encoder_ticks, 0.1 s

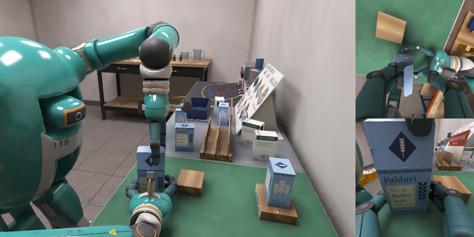R joints 67 63 -72 90 -11 55 158, 443 -74 41, -17 97 -18, 98 18 2, 64, tips 0 -55 147, 12 26 150, -12 26 150. L joints 121 32 -85 90 -75 73 5, 451 -92 137, 4 -16 -99, 23 -96 17, 30, tips 0 24 146, 12 -23 147, -12 -23 146. Torso joints 446. Base. Camera 599 -563 411, -19 92 -35, 98 21 1
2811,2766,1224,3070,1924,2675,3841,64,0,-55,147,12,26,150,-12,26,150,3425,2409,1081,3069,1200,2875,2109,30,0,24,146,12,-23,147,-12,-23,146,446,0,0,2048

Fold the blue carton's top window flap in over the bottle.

2811,2766,1224,3069,1924,2675,3841,49,0,-47,148,12,21,149,-12,19,148,3449,2411,1092,3139,1202,2871,2184,30,0,24,146,12,-23,147,-12,-23,147,446,0,0,2048
